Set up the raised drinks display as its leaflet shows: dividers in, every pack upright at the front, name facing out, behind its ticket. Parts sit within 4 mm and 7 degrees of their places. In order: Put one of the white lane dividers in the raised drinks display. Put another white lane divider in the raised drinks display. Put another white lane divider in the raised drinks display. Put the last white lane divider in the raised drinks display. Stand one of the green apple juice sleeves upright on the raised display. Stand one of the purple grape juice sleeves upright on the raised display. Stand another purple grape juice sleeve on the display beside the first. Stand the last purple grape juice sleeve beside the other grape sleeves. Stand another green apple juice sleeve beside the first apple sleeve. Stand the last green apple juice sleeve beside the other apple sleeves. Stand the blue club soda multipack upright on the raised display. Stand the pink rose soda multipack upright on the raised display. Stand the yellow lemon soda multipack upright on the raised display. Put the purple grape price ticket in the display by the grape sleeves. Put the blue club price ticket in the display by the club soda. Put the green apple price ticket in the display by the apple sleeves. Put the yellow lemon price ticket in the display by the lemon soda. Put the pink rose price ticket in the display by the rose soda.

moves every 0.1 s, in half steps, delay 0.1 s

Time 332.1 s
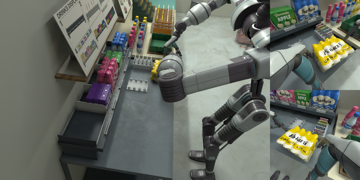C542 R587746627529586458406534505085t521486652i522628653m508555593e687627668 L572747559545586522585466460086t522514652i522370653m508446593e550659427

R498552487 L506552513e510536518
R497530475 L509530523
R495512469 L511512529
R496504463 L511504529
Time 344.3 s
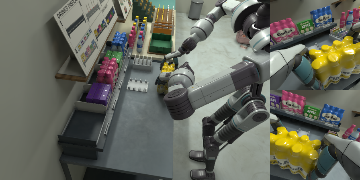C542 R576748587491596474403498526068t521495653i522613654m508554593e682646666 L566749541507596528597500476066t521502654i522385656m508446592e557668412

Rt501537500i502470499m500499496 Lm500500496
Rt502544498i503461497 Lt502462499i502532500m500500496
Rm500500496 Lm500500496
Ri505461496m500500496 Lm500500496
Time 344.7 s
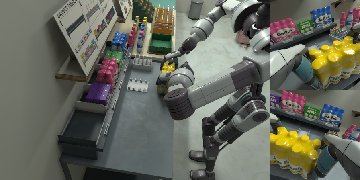C542 R576748587492596474403499526063t521500653i521612655m508554589e682646666 L566749541507596528597499476063t521501654i521388657m508446586e557668412

Ri505461496m500500496
Rm500500496 Lm500500496
Rm500500496
Lm500499497
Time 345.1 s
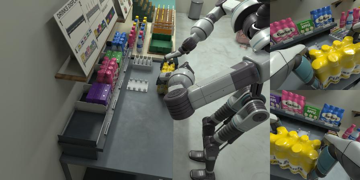C542 R576748587492596474403499526063t521500653i521611655m508554584e682646666 L566749541507596528597500476063t521501654i521388657m509446582e557668412

R495500493m500500496e490502500 L500502507
R494500485 L504502517
R491500477 L506502525m500499498
R491500470t506542497m500502499 L506500530
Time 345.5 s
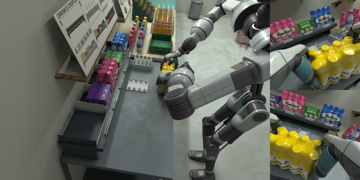C542 R576748587492596474404499527063t517500653i519611654m509554580e680646666 L566749542507596527597499476064t517501654i519388657m509445580e556669413

R490488468t506543498m500502499 L507490531500502500500e493498532
R490472468 L507472531e488486528
R490448468 L508448529t509463500e485474520
R495426465 L510426522e483464514
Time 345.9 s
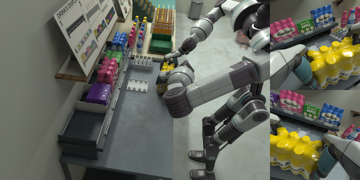C542 R575745586492597475404499529064t511501652i519613654m508556579e680645666 L565747544507596526598499479065t511500653i519386656m509444578e555667415

R487424446 L503424500e486454490
R471436420 L489438474e493450461
R455452400496488501500 L472454453e503450437
R446464391 L462466441502506499500e511450424
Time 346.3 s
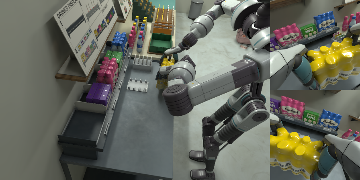C542 R571733579491597476405499530063t509501652i519613654m509556579e675649665 L562734537506596527598500480065t511500653i519386656m509444578e555658405

R445470387 L461472437e517452423
R449472385497488502500 L464472438500508500500e521452422
R450470386 L464470438e525452424
R448468387497488502500 L464470438501508502500e528452429
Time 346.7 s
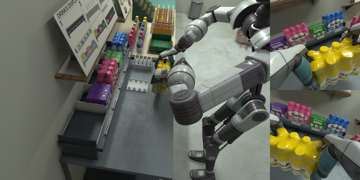C542 R560729562492597475404499528063t509501652i519613654m509556579e659667658 L552730520506596527598499481065t511500653i519386656m509444578e561649386

R448470387 L464474438500506500500e531454432
R448470387497488502500 L462472439e535456434
R448468387 L462470439e537456438
R451470388 L464472438500508500500e538458442
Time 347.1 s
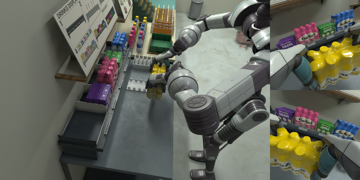C542 R549725544492597475404499527063t509501652i519613654m509556579e641681646 L541726502506596527598499483065t511500653i519386656m509444578e571641369

R449468389497488502500 L462472439e538460446
R449468389 L462470439501508502500e540460453
R449470389 L463472440500506500500e540462453
R449468389497488502500 L463470440e540466460
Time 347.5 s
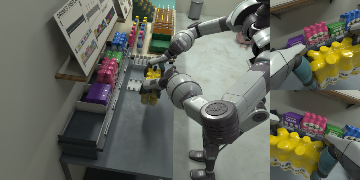C542 R538722526493597475403499526063t509501652i519613654m509556579e622689631 L531723484505596528599499484065t511500653i519386656m509444578e581633356

R451468391 L463472440e540468463
R451466391 L463470440501508502500e538468466
R453470391497490502500 L463472440e535472470
R451468391 L462472441500506500500e532478475
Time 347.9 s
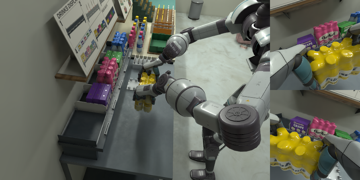C542 R527718509493596475403500524063t509501652i519613654m509556579e607692615 L521719466505596528599499485065t511500653i519386656m509444578e592627347

R449466392498490504500 L462470441e530478479
R452466392497488502500 L463472443e528478481
R452466392 L463470443501508502500e526476482
R452466392 L463468443
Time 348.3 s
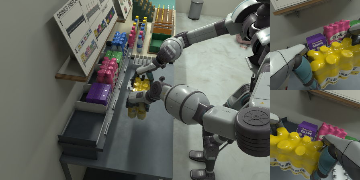C542 R516714491494597475402500522063t509501652i519613654m509556579e593691598 L511715449505596528599499487065t512500653i519386656m509444578e600623341

R453466391498490504500e440482410 L462470441501508502500
R453464391e443476411 L460470443
R453466394e448474407 L461470444498506501500
R453466394e453474408 L461470444
